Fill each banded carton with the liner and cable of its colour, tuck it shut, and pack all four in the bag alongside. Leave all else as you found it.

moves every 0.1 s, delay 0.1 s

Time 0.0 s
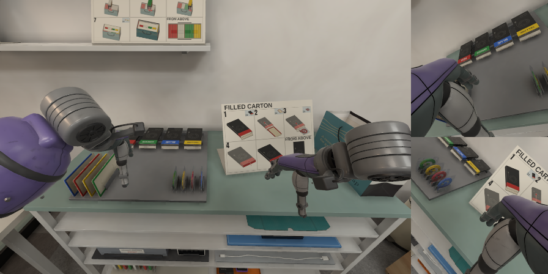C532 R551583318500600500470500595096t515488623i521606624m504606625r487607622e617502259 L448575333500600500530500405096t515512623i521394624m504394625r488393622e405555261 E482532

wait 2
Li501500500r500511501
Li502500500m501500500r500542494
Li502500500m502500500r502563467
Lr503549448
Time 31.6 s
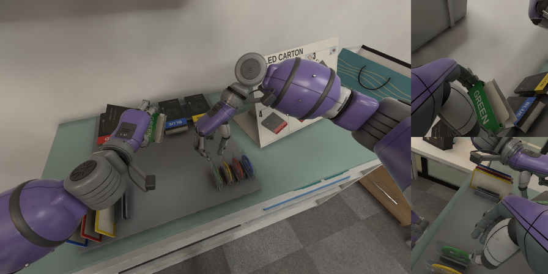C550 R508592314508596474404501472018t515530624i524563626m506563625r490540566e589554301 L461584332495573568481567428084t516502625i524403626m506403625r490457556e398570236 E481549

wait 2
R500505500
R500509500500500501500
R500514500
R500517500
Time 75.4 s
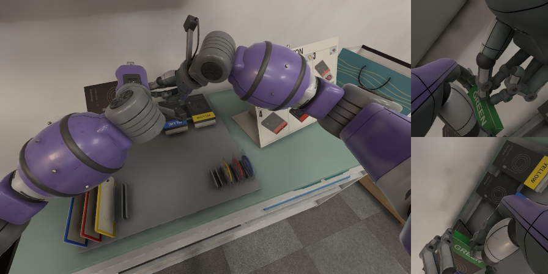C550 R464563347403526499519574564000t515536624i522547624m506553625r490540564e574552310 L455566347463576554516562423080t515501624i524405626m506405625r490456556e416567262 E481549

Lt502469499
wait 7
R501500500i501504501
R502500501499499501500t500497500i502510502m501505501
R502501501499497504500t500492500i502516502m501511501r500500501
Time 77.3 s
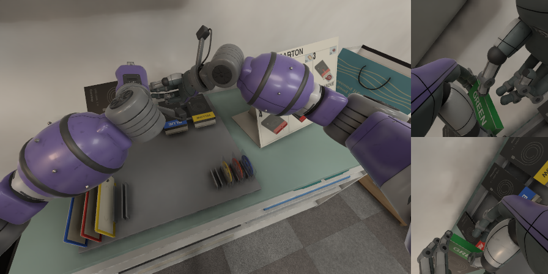C550 R465565349401513489503577563026t515526624i524567626m507567625r490540566e578556307 L455566347463576554516562423080t515501624i524405626m506405625r490456556e416567262 E481549

hold
hold
hold
hold
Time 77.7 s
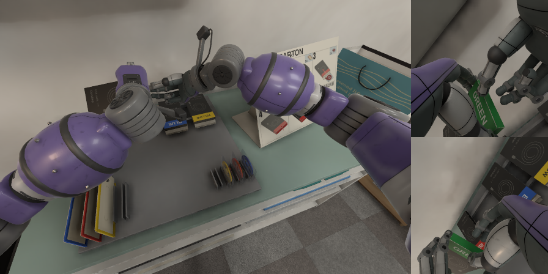C550 R465565349401512489502577564026t515526624i524567626m507567625r490540566e578556307 L455566347463576554516562423080t516501625i523405626m506405625r490456556e416567262 E481549

hold
hold
Lt500469499m501512499
hold
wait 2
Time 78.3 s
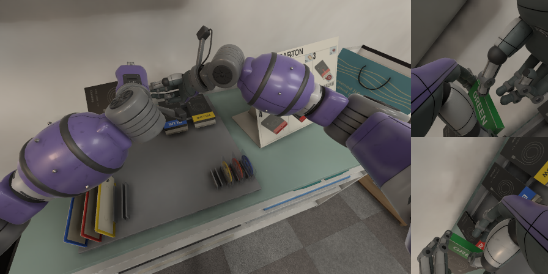C550 R465565349401512489502577564026t515526624i524567626m507567625r490540566e578556307 L455566347463576554516562423080t516501624i523405626m506405625r490456556e416567262 E481549

hold
R497501500499499500500
R494502499499498501500
R489502498499498501500
R486503497
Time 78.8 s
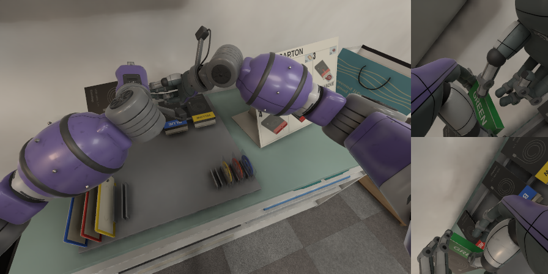C550 R464565349402512487501578563026t515526624i524567626m507567625r490540566e577556307 L455566347463576554516562423080t516501624i523405626m506405625r490456556e416567262 E481549

R487502498
R490501498
R495500499
hold
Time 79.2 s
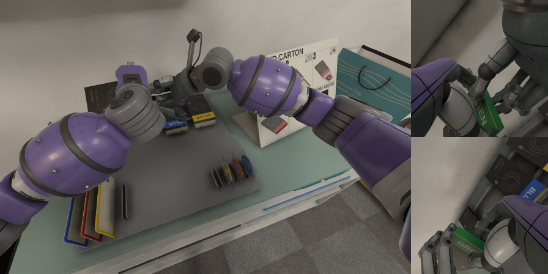C550 R459566348402511486500578563026t515526624i524567626m507567625r490540566e573557308 L455566347463576554516562423080t516501624i523405626m506405625r490456556e416567262 E481549

hold
R500500500t500503500i500496500m500497500
Rt500505500i500494500m500495500
Ri500494499m500495500
Rt500504500i500493499m500495500
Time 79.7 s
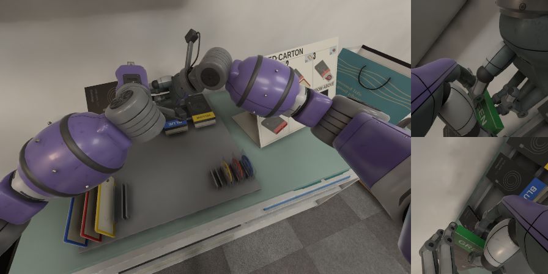C550 R458566347402511486500578563020t515529624i524563626m507564625r490540566e572558308 L455566347463576554516562423080t516501624i523405626m506405625r490456556e416567262 E481549

Rt500503500m500495500
Rt500504500i500501500m500495500
Rt500499500i500499500m500499500
Rt501507498i499495499m499497498r500500499
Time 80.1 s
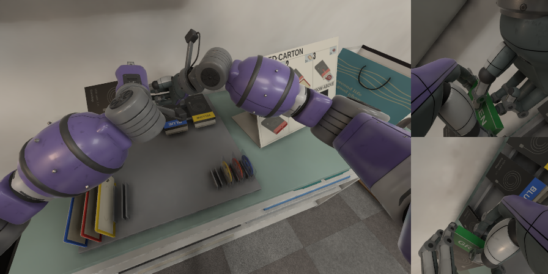C550 R458566347402511486500578562012t515532624i524559625m507559626r490540566e572558308 L455565347463576554516562423080t515501624i523405626m506405625r490456556e416567262 E481549

Rt502515495i498491498m499493496r500500497
Rt502521492i498490496m499490495
Ri498490496r500500497
R500500500500499500500i498489496m500490495r500500497
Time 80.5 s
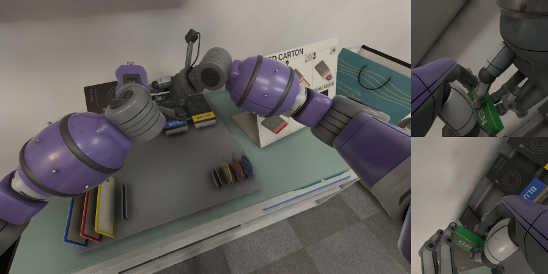C550 R458566347402511486500578562009t515534624i523558625m506559625r490540564e572558308 L455566347463576554516562423080t515501624i523405626m506405625r490456556e416567262 E481549

Rt502519493r500500497
Rr500500497 Lt501469499i500517501m499512499
hold
Rr500501497
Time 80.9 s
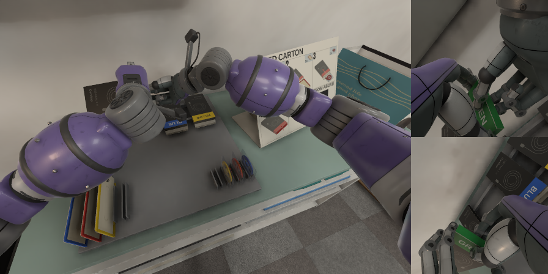C550 R458566347402511486500578562009t515534624i523558625m507558625r490540560e572558308 L455566347463576554516562423080t515501624i524405626m506405625r490456556e416567262 E481549

hold
hold
Rr500501499
hold
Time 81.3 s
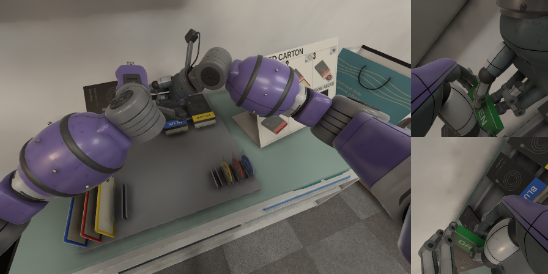C550 R458566347402511486500578562009t515534624i523558625m507558625r490542557e572558308 L455566347463576554516562423080t515501624i524405626m506405625r490456555e416567262 E481549

hold
Rr500501499
hold
hold
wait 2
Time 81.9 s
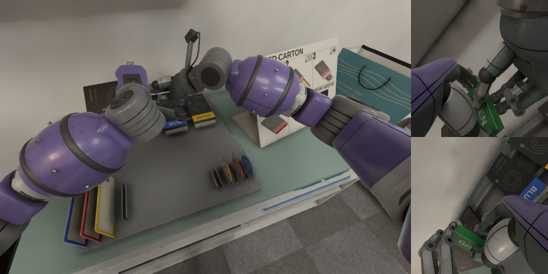C550 R458566347402511486500578562009t515534624i523558625m507558625r490543556e572558308 L455566347463576554516562423080t515501624i524405626m506405625r490456556e416567262 E481549

hold
hold
hold
hold
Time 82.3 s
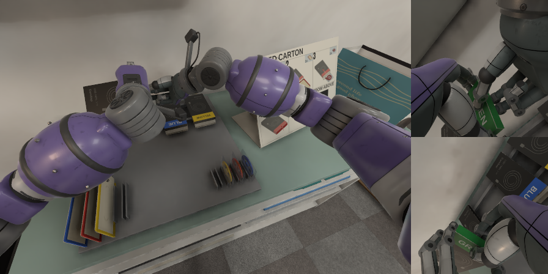C550 R458566347402511486500578562009t515534624i523558625m507558625r490543556e572558308 L455566347463576554516562423080t515501624i524405626m506405625r490456556e416567262 E481549

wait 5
Lt501477500i499513501m500509500
Lt500492501i500504501m500503500
Lt500501500i500499500m500499500
Lt500501500i500499500m500499500
Lt500501500i500499500m500498500
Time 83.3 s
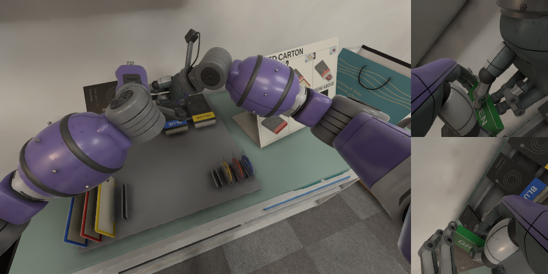C550 R458566347402511486500578562009t515535624i523558625m507558625r490543556e572558308 L455566347463576554516562423084t515503624i524404626m506404625r490456556e416567262 E481549

Lt500501500i500498500m500498500
Lt500504500i500496500m500495500r500501502
Li500495500m500496500r500501505
Lr500501505
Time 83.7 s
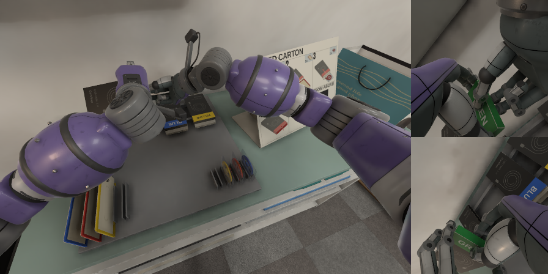C550 R458566347402511486500578562009t515534624i523558625m507558625r490543556e572558308 L455566347463576554516562423090t515506624i524400625m506401625r490457556e416567262 E481549

Lr500501505
Lt500502499i499498499m501497500r500501505
R502501502 Lt500504499i499497499m501495500r500502504
R506503504 Lr500501503
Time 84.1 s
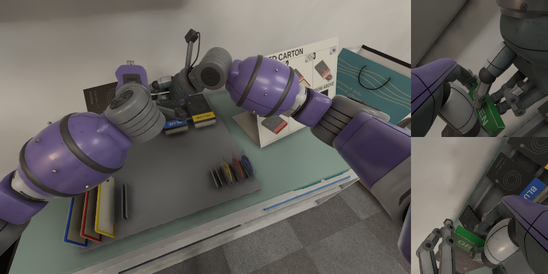C550 R458566347402511485500578562009t515534624i523558625m507558625r490543556e572558308 L455566347463576554516562423096t515509624i524396625m506398625r490458563e416567262 E481549

R511505506501500499500 Li500499500m500498500
R515506507503499498500 Lr500500501
R519505508506497497500
R522504508509495496500e517492496
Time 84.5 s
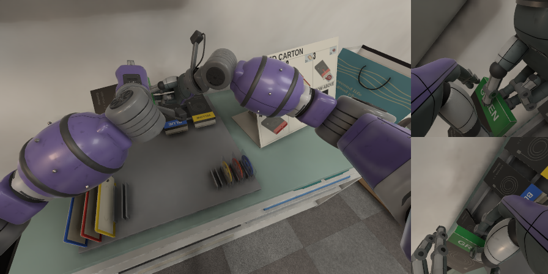C550 R462568350402513485501577564009t515534624i523558625m507558625r490543556e575557307 L455566347463576554516562423096t515512623i523394624m507394625r490460566e416567262 E481549

R523501505512494494500e518488497 L500500500
R524499503515493493500 L499500500499501500500t500498501i500502501m500502500
R523499501516493492500 L498500501498504501500t500495502m500503501
R523497501516493492500 L497499502496507502500t500499500m500501500
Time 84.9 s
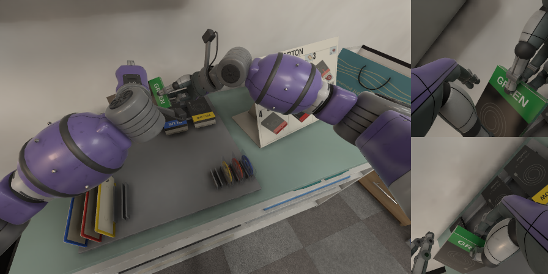C550 R472569352405524480501565576009t515534624i523558625m507558625r490543556e583554305 L455566347463576553516562423096t515512623i523394624m506394625r490460566e416567262 E481549

R523498501516492492500 L495500502494511502500
R523498501515492492500 L494500502493513502500
R523498501515493492500 L493500503492515503500
R523498501515493492500 L493499503492516503500
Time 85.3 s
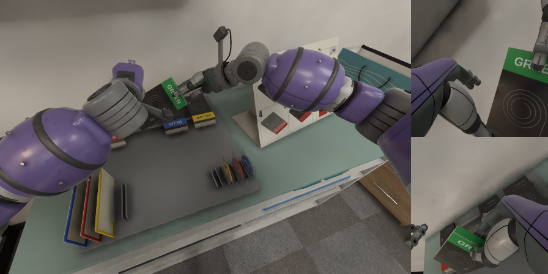C550 R483569352411541478498545589009t515534624i523558625m507558625r490543556e590550302 L453566348468579552502556417096t515511623i523397625m506395625r490460566e410564259 E481549

R523499501516492492500 L492499503491516503500
R523499501516492492500 L492499503491516503500e482480493
R523499500516493492500 L493499504491517503500
R523498500516493492500t501518494m499491497 L493500504491517503500
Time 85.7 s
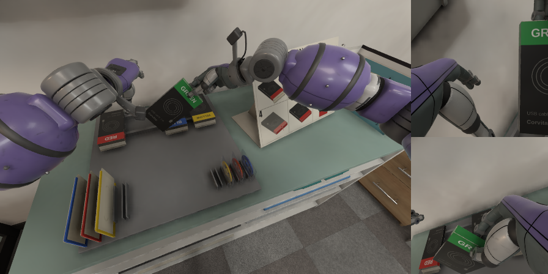C550 R493569353420556480492523597009t515534624i523558625m507558625r490543556e597546298 L451566349476584548479544413096t515511623i523397625m506395625r490460566e403557256 E481549

R524498501516492492500 L492501504491517503500
R524499501515492492500 L492503503492516503500
R522499500515492493500 L493507503492516503500
R523498500516493492500 L494512503492517503500
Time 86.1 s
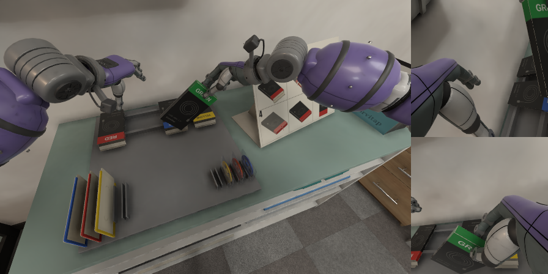C550 R503569353429569486483502599009t515534624i523557625m507558625r490543556e604543293 L448566350483589542456531416096t515511623i523397625m506395625r490460566e398549255 E481549

R523498500515493492500 L494518503493517503500
R523498499515493492500 L494523502493517503500
R526495497512494493500 L494525502493517503500
R530491495510495493500 L494525502494517503500
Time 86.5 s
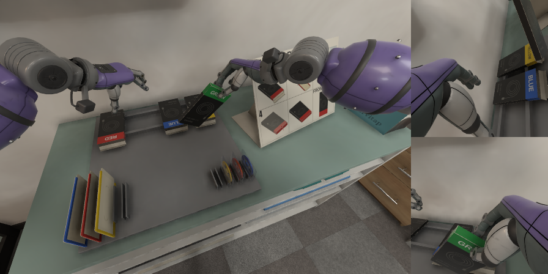C550 R514568353439579497472482594009t515534624i523557625m507558625r490543556e610539287 L445574351488593536435520427096t515511623i523397625m506395625r490460566e397547255 E481549

R536484492506497494500 L494526502494517504500
R540479489502499495500 L494527502493517504500
R543475488500500495500 L495527502493517504500
R544473487498501495500 L495526503494516504500e514502514
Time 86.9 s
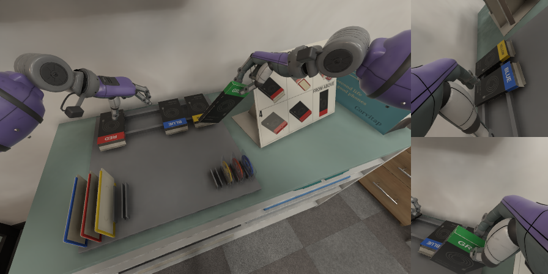C550 R529562350447585502466476591009t514534624i523557625m507558625r490543556e618531276 L443585352491595529418510444096t515511623i523397625m506395625r490460566e401548258 E481549

R546471485498501495500 L495524503495515503500e515501515
R546471485498501496500t502519493i499490496m499490495e511483466 L496518502496513503500
R546472486497501496500 L497514500497509502500
R546472486497501496500 L498509500498506501500
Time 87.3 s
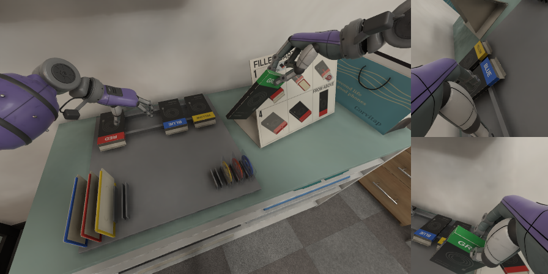C550 R548551344453588502465479592009t514534624i524557625m507558625r490543556e624522262 L441595353493597523407502463096t515511623i523397625m506395625r490460566e407550264 E481549

R545473486497501495500 L499504501499503501500
R546472486497502495500
R546472486497502495500
R546472486498501495500
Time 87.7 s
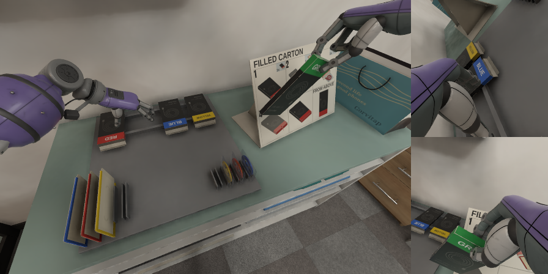C550 R568539338459591500466485593008t514534624i524557625m507558625r490543556e626518250 L440597353493597522405500468096t515511623i523397625m506395625r490460566e409550266 E481549

R546472486498501495500
R547471486497502495500
R546472486497502495500
R546473487498502495500
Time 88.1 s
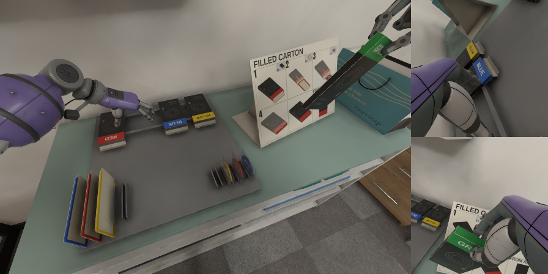C550 R588527332465594498468490594008t514534624i524557625m507558625r490543556e626516244 L440597353493597522405500468096t515511623i523397625m506395625r490460566e409550266 E481549

R545476489498501495500
R543480493499501494500
R539489503502502493500
R537498514506502493500
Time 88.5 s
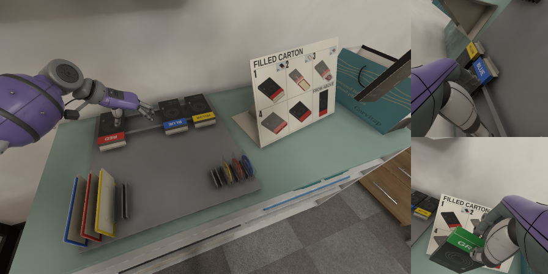C550 R607517327472596497469494595008t514534624i524557625m507558625r490543556e626514245 L440597353493597522405500468096t515511623i523397625m506395625r490460566e409550266 E481549

R532509526510501492500
R529517533512501491500
R524520534512501491500
R520519531511501492500
